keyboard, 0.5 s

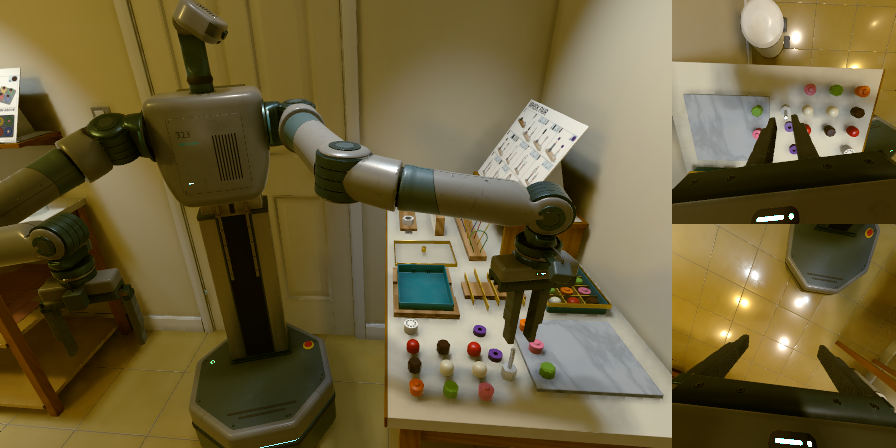R -517 557 602, 0 100 0, 98 0 18, 128. L 314 521 538, 0 100 -1, -100 0 -6, 28. Base. Camera 635, -3 45 89, 100 6 0

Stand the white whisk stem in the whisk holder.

L> a3 f44 w1
